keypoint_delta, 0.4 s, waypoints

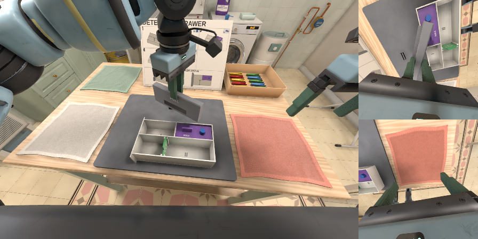R 334 213 196, -1 100 0, 100 1 0, 110. L -8 227 284, 2 100 1, -57 2 -82, 19. Base. Head 0 52. Camera 405, 0 78 62, 100 0 0

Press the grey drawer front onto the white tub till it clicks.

R499500500502501500502499500 L442500470502500521495501476 B500500500
